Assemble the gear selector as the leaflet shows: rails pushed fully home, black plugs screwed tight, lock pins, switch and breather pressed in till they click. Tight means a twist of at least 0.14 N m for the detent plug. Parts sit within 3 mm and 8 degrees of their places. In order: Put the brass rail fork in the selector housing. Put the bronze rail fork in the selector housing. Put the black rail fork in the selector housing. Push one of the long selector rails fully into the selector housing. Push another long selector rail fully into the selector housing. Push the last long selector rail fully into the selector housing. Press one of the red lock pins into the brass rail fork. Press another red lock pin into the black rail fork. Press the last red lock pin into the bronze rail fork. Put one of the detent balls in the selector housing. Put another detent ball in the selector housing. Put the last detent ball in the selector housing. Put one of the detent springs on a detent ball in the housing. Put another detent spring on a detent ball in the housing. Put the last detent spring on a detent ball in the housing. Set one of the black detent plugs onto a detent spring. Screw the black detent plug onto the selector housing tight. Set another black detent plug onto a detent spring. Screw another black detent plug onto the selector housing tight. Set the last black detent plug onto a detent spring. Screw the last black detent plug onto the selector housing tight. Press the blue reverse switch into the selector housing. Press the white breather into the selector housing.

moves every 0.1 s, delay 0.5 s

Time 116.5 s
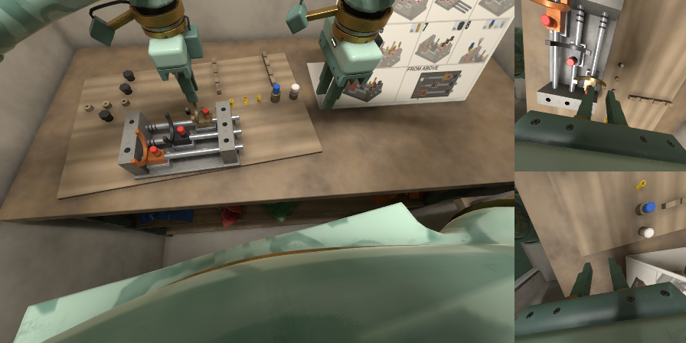C566 R536575324499600500485500599030e607520309 L464576330500600500484500599022e409532286

L501506499501500500500
hold
hold
L501510500
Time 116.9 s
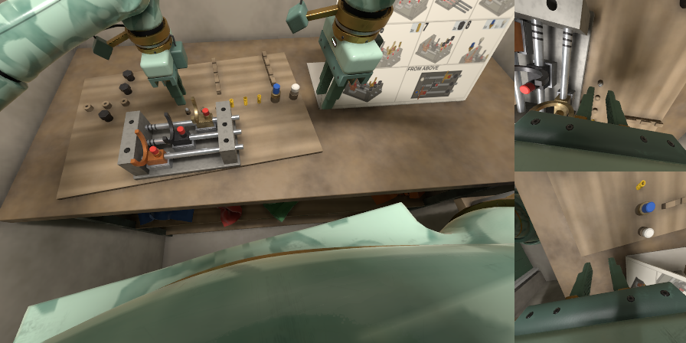C566 R536575324499600500485500599030e607520309 L454590337500600500484500599022e406542284

L501519500
L500514499
hold
hold
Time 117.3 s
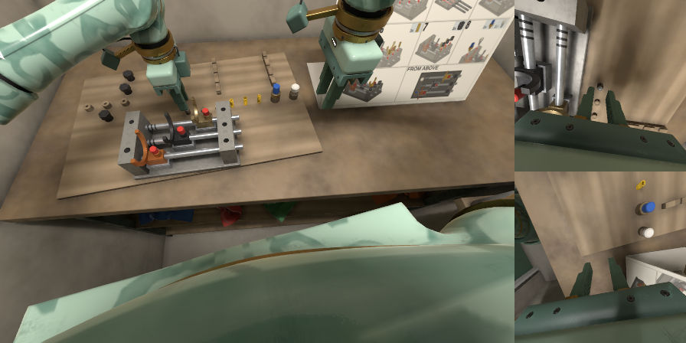C566 R536575324499600500485500599030e607520309 L454593337500600501484499599022e406545283

hold
L500500500500500500478
hold
hold
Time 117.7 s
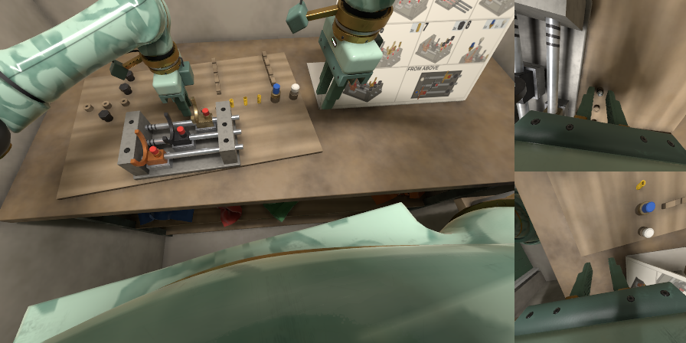C566 R536575324499600500485500599030e607520309 L454599337500600501484499599022e407549283

hold
L501497500
L501487499
L501474498
L503458495
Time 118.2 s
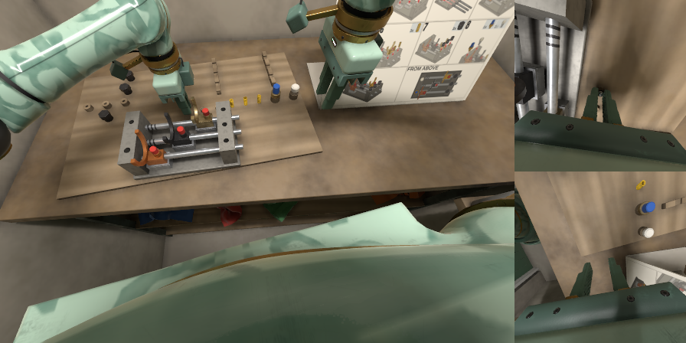C566 R536575324499600500485500599030e607520309 L454599337500600501484499599009e406549283

L508449490
L520460477
L533477464
L539491457e506489503
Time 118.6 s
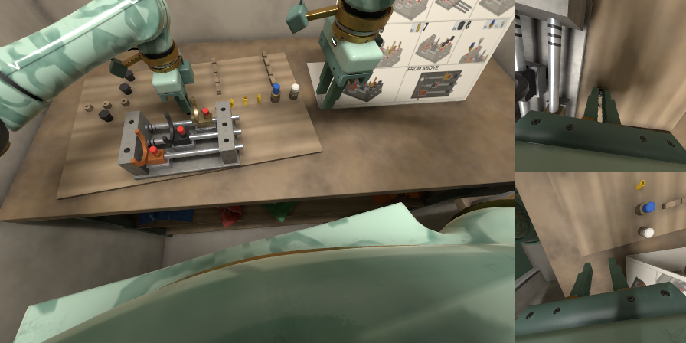C566 R536575324499600500485500599030e607520309 L454596337500600501484499599008e406547283

L541498454e510494505
L542502453
L540504456
L529509468
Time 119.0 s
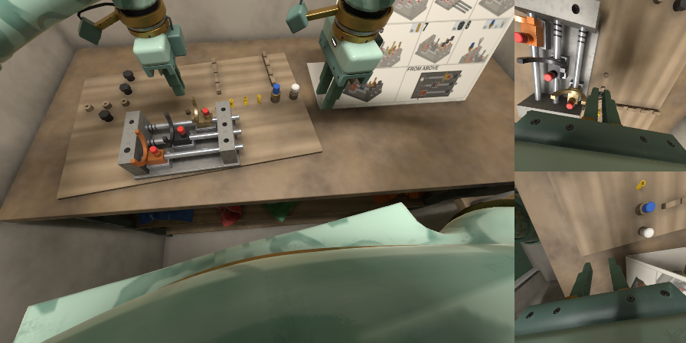C566 R536575324499600500485500599030e607520309 L459578332500600501484499599008e406534284

L516514481
L507510491
hold
hold
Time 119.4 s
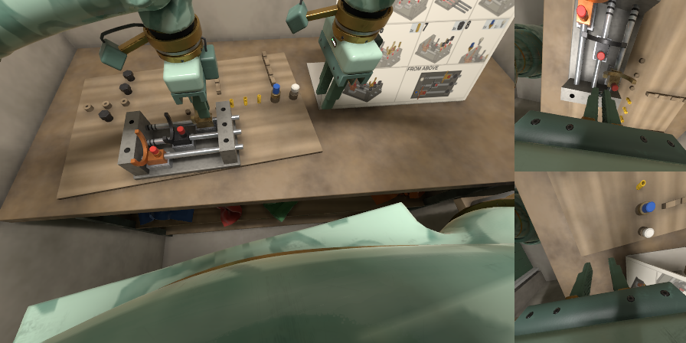C566 R536575324499600500485500599030e607520309 L476577313500600501484499599008e410529286

L501500500
L500501500
L500504500
L500507500
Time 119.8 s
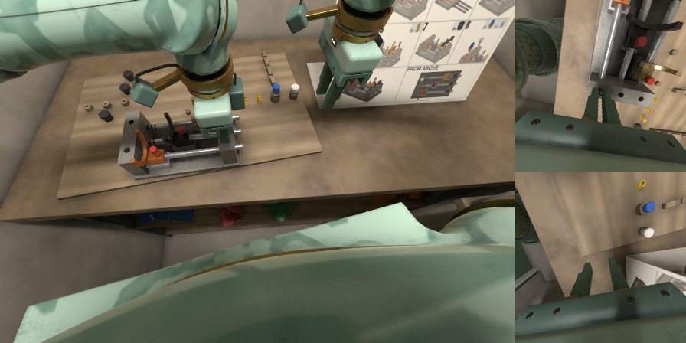C566 R536575324499600500485500599030e607520309 L485581304500600501484499599008e414530288

L500505500
hold
hold
L500500499500500500516
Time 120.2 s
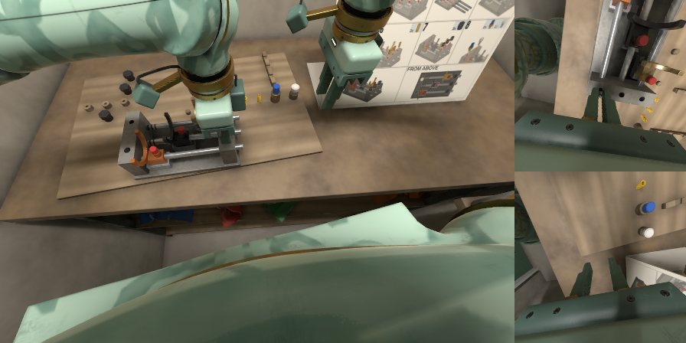C566 R536575324499600500485500599030e607520309 L485581304500600501484499599008e414530288

hold
hold
hold
L499497500
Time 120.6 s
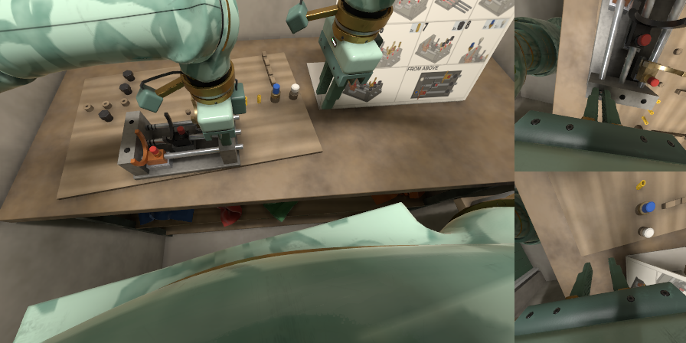C566 R536575324499600500485500599030e607520309 L485583304500600501484500599008e414532288

L498488501
L494479503500499500500
L477480511500497500500e482491491
L458487521500495500500e470499485
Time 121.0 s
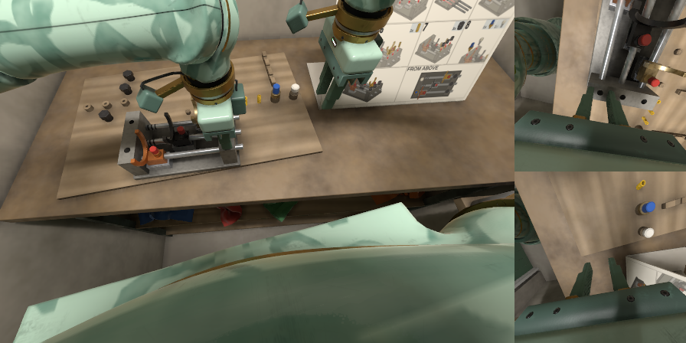C566 R536575324499600500485500599030e607520309 L485583304500600500484500599024e414532288

L448494526500493500500e466503482
L446498527500493500500e469505482
L446498527500493500500e473506482
L448498526500493501500
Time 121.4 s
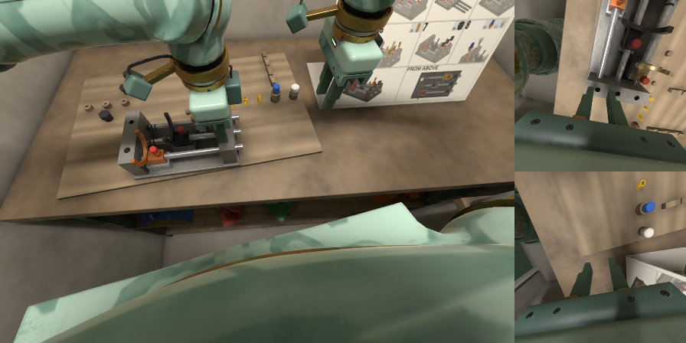C566 R536575324499600500485500599030e607520309 L482577305500600501483499599024e413528288

L459499520500495501500
L472500514500497500500
L485500508501498500500
L496499502501499501500
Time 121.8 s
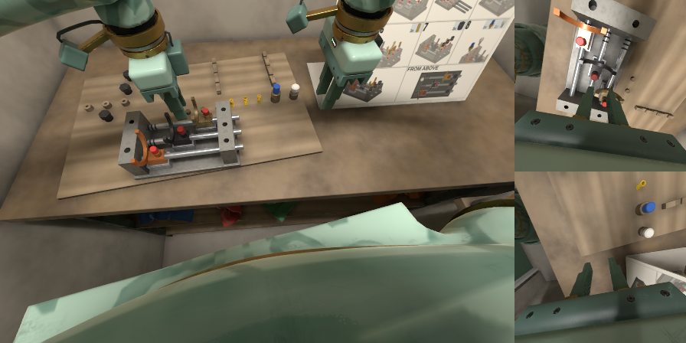C566 R536575324499600500485500599030e607520309 L460575317501600500473500596024e400529280

L500499499
hold
B500499499
B499493489
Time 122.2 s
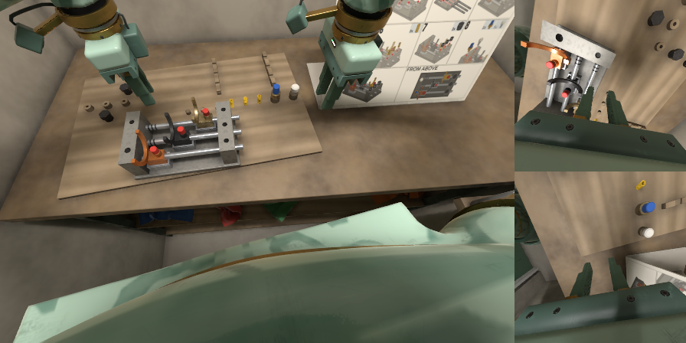C566 R536575324499600500485500599030e607520309 L444575325501600500467501594024e393531275

B498483472
B497474457
B496469449
B496470452
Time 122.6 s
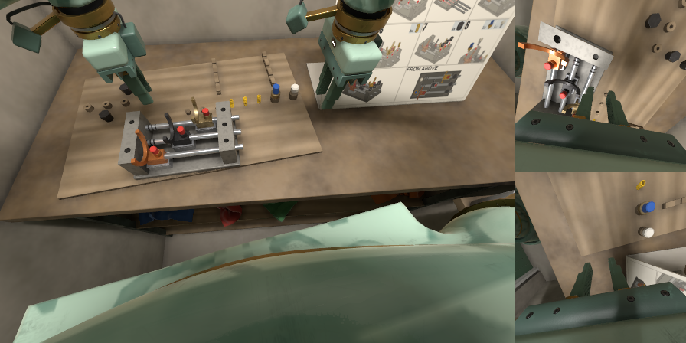C566 R536575324499600500485500599030e607520309 L443575325500600500466500594024e392531274

B497478464
B498489482
hold
hold
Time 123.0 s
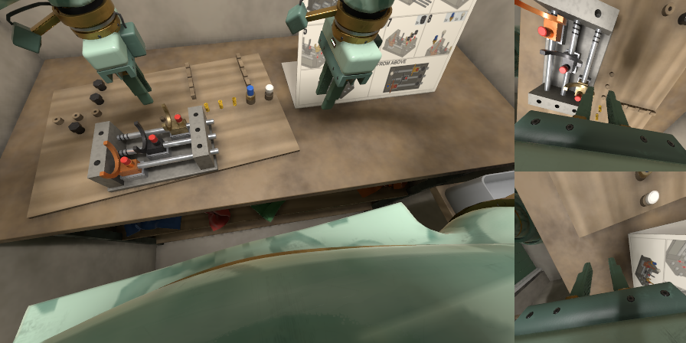C566 R536575324499600500485500599030e603520311 L443575325500600501467500594024e389531272

hold
hold
hold
hold
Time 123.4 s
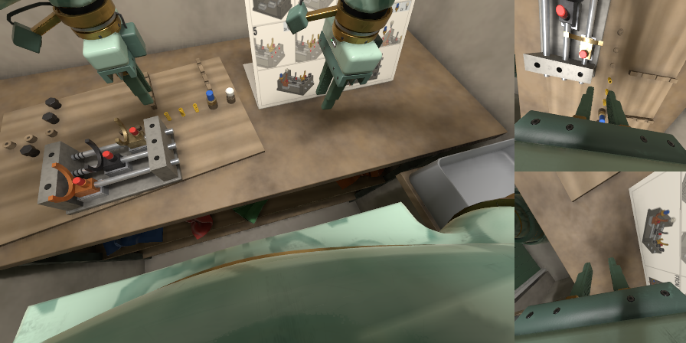C566 R536575324499600500485500599030e606520309 L443575325500600500466500594024e392531275

L499495510
L500495519
L501518518
L500543511
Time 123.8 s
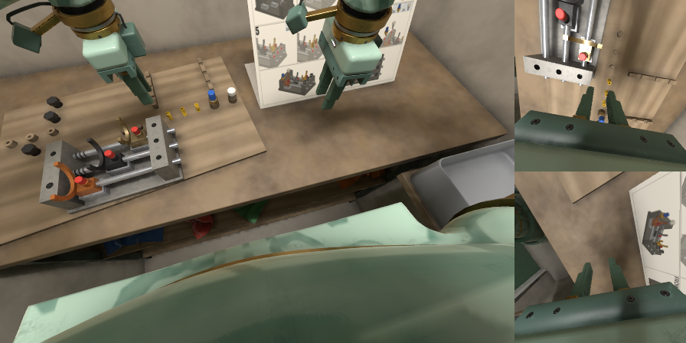C566 R536575324499600500485500599030e607520309 L443575325500600501466500594024e392531274

L499545505
L500533501
L501517499
hold
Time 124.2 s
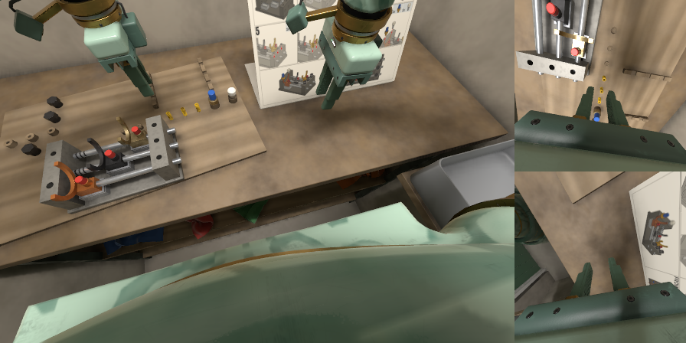C566 R536575324499600500485500599030e607520309 L443575330500600501466500594024e395530277

hold
L500510499
L500520500
L500515500
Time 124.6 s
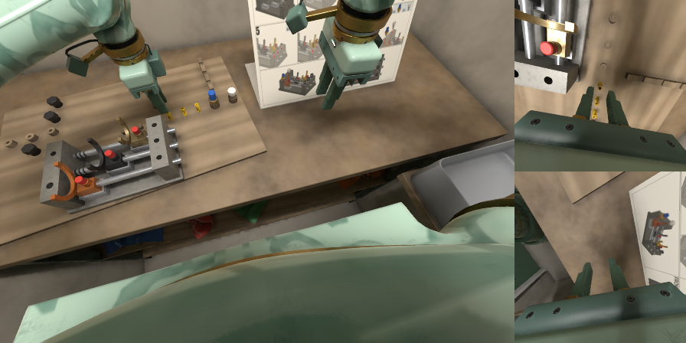C566 R536575324499600500485500599030e607520309 L443591332500600500466500594024e396542277

hold
hold
hold
hold
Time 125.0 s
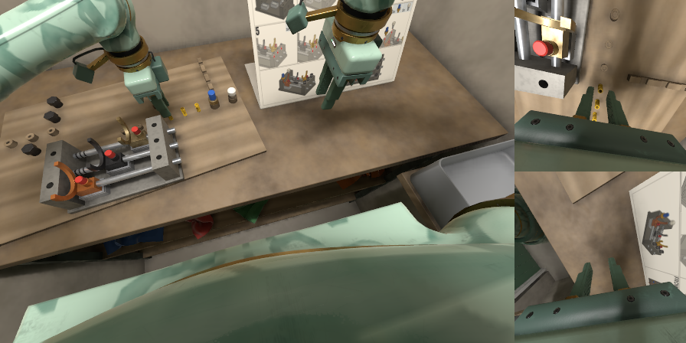C566 R536575324499600500485500599030e607520309 L443595332500600500467500594024e396544277

L500499500500499500476
hold
hold
L500500499
L500494499500500499500
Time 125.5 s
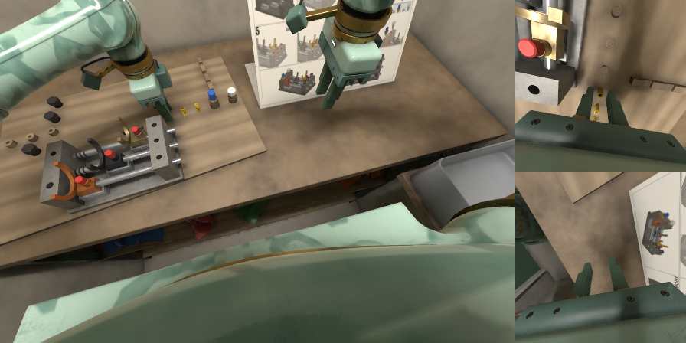C566 R536575324499600500485500599030e607520309 L443597333500600501466500594024e397546277

L500483499
L501469496502500496500
L502456491503500492500
L502457479503501489500
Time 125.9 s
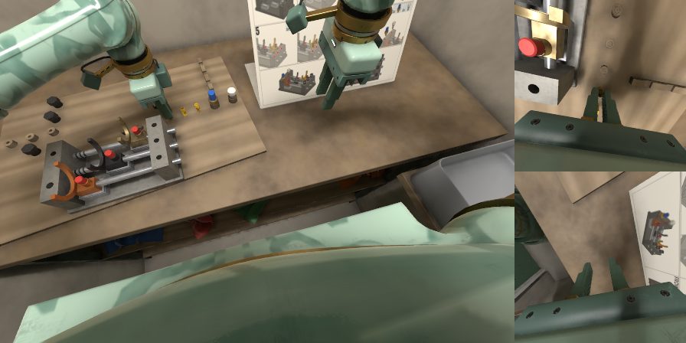C566 R536575324499600500485500599030e607520309 L443597333500600501466500594009e397546277

L502471462503501488500
L502486457503500489500e470507467
L501498465502500491500
L501504479501500495500
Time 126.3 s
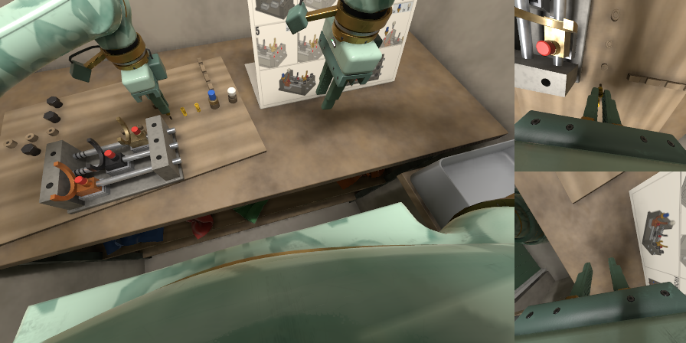C566 R536575324499600500485500599030e607520309 L443590332503600502466499594009e395542276

L501503491500500498500
hold
hold
hold
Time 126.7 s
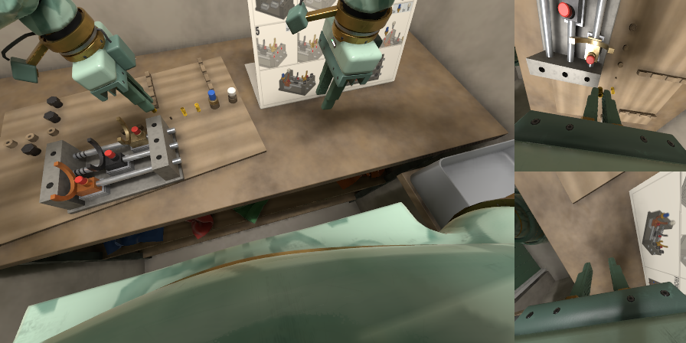C566 R536575324499600500485500599030e607520309 L444577319519598508466499594009e383539265

L500502500
L501504500500501500500
L501505500
L500504500
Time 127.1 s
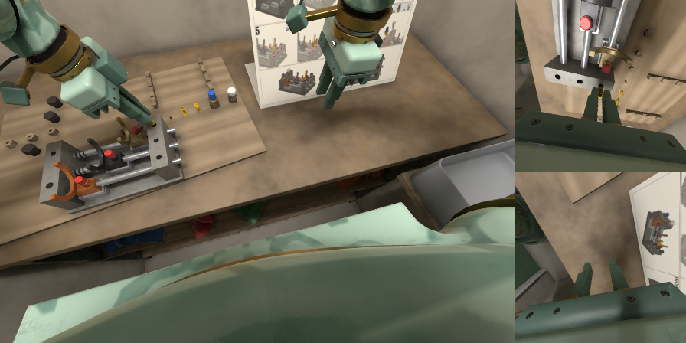C566 R536575324499600500485500599030e607520309 L444578313524597509466500594009e380541260

L498502499
L497502499500500501500
L499503499498500507500
L502502500495500513500
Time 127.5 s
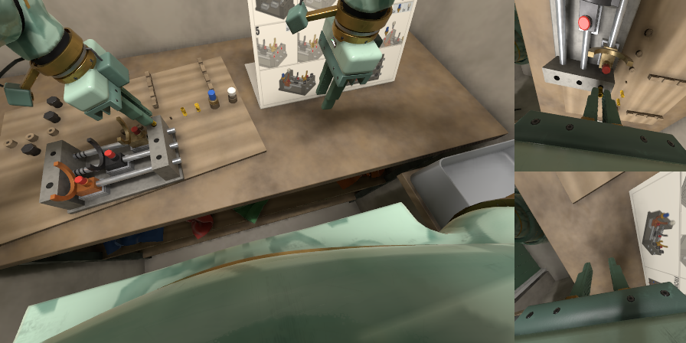C566 R536575324499600500485500599030e607520309 L445579313524597509467500594009e380542260

L503502501494500515500
L503502501495500514500
L502503500498500509500
L501504500
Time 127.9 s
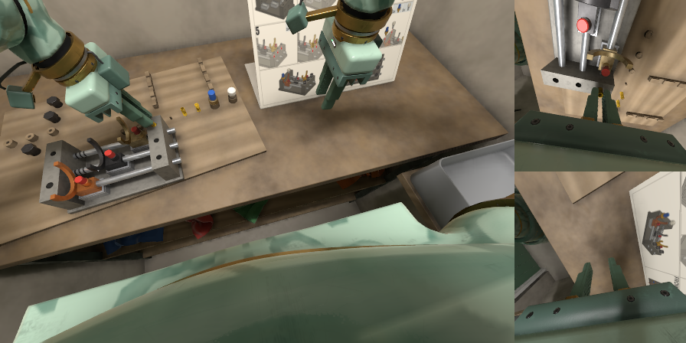C566 R536575324499600500485500599030e607520309 L444580313523597508467500594009e380543260

hold
L500501500
hold
hold
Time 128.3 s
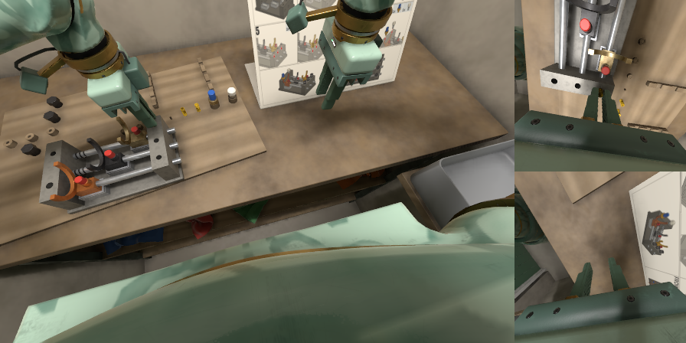C566 R536575324499600500485500599030e607520309 L445581314501600500467500594009e387536269

L501500499500500500515
hold
hold
L500499500
L500498501
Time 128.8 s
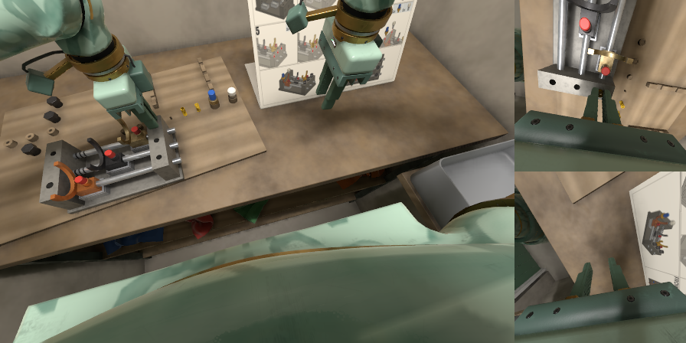C566 R536575324499600500485500599030e607520309 L445582314500600501467500594009e388536270

L502494506
L505490515
L510491530
L514498542
L514513542
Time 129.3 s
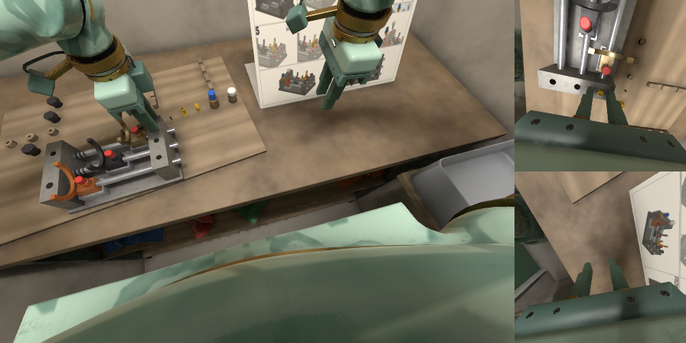C566 R536575324499600500485500599030e607520309 L445583314500600501467500594024e388536270

L511526534
L506529520
L503524508
L501513501
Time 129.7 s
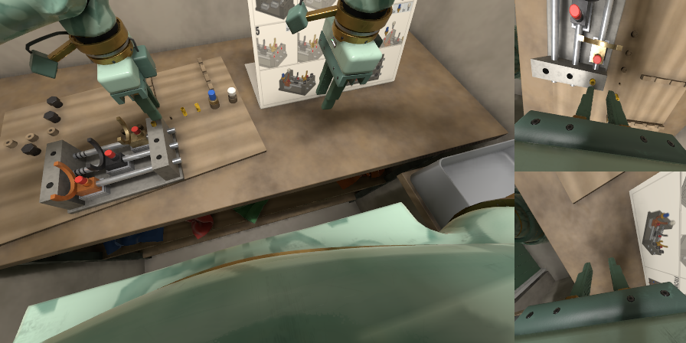C566 R536575324499600500485500599030e607520309 L447579321501600500467500594024e392534275

L500504499
hold
L500500500
L500501500
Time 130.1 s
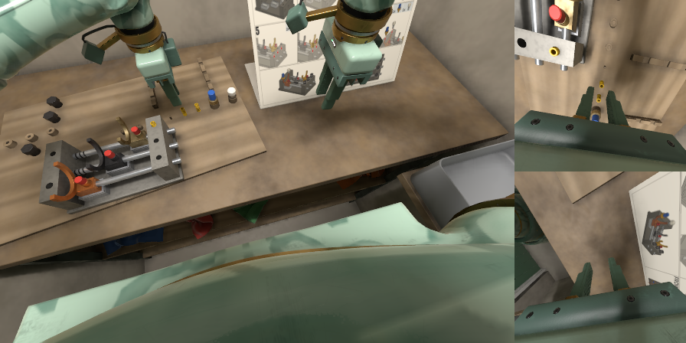C566 R536575324499600500485500599030e607520309 L452588336500600500467501594024e403540282

L500510500
L500518499
L500513499
hold
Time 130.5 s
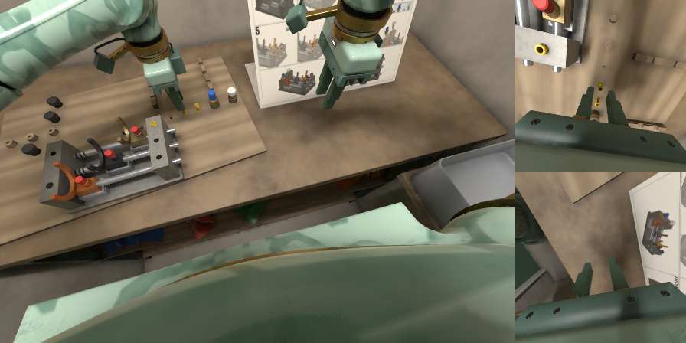C566 R536575324499600500485500599030e607520309 L452592336500600501467500594024e404542282

L500500499
hold
hold
hold
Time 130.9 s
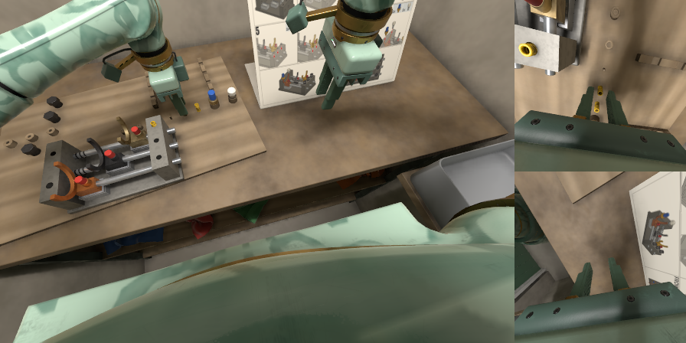C566 R536575324499600500485500599030e607520309 L452597336500600500467500594024e404545282

L500499500500500500476
hold
hold
hold
L500493499e500500500
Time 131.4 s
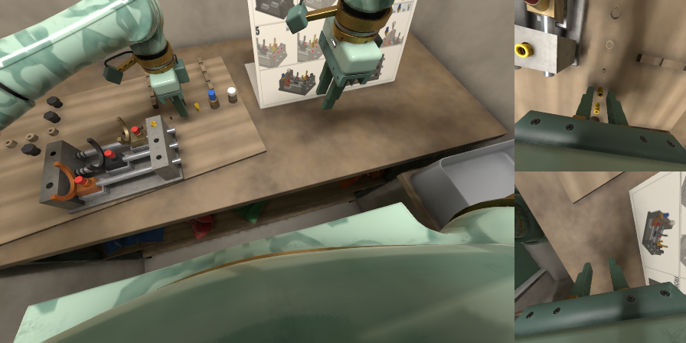C566 R536575324499600500485500599030e607520309 L452597336500600501467500594024e404546282

L500483499500500499500
L500470495501500497500
L499456488502500494500
L497456475502500492500
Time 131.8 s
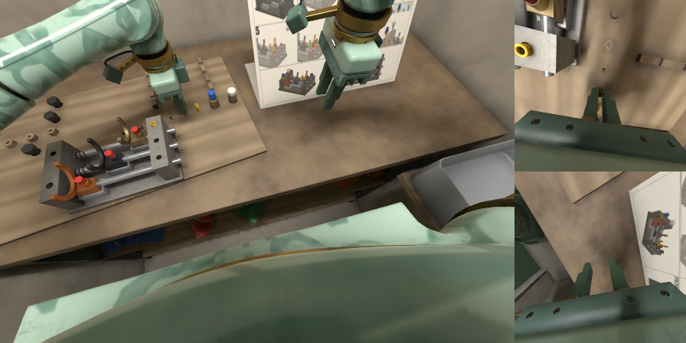C566 R536575324499600500485500599030e607520309 L452597336501600500467500594009e404546282

L495468459502500491500
L493482449502500491500
L492494445502500491500
L494502451501500492500
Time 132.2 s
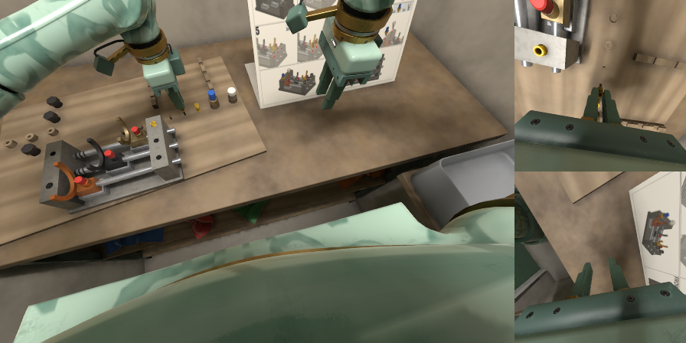C566 R536575324499600500485500599030e607520309 L452590335503600501467499594009e402543281

L496507464501500494500
L498507479500500496500
L499503491
hold
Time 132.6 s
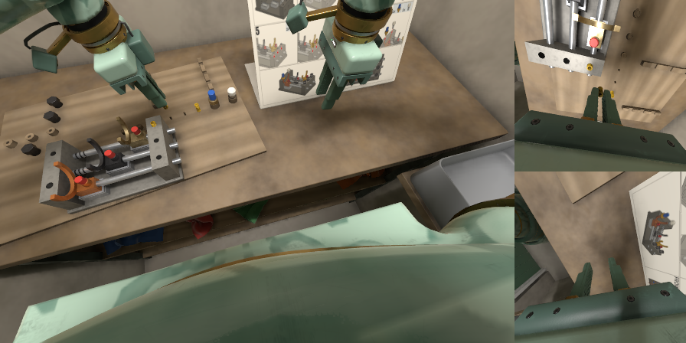C566 R536575324499600500485500599030e607520309 L450576320515599507467499594009e388537271

hold
L500502500
L500504500
L500504499
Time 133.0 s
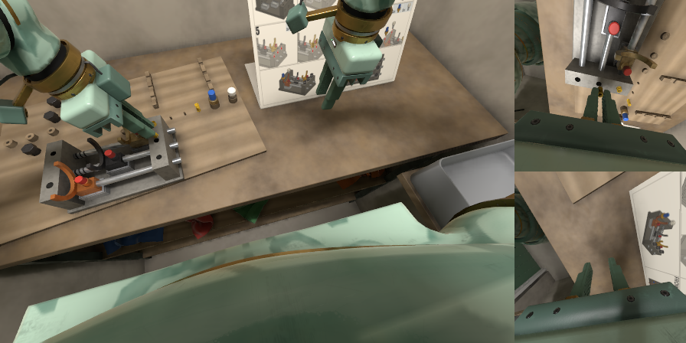C566 R536575324499600500485500599030e607520309 L448578304524597509466500594009e378541258

L500503499501500501500
L499502499
L498502499500500501500
L499502499497500506500
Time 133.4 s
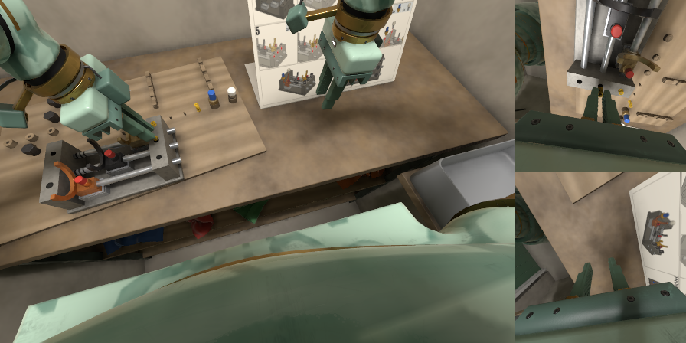C566 R536575324499600500485500599030e607520309 L448579304524597508466500594009e378541257

L502502500495500512500
L503502501495500516500
L503502501496500515500
L502503501497500509500
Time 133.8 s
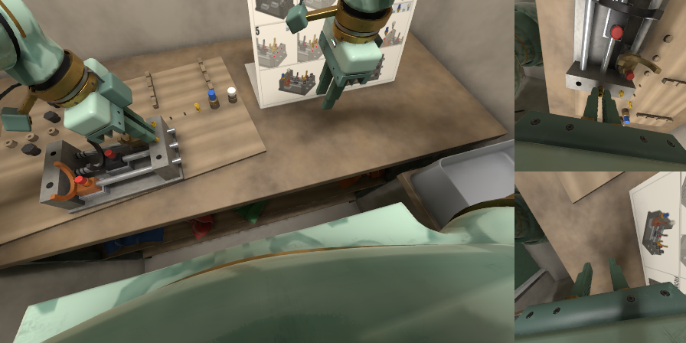C566 R536575324499600500485500599030e607520309 L448580303523597509466499594009e378542257

L501504500e505504505
L500503500e500507500
hold
L501500500
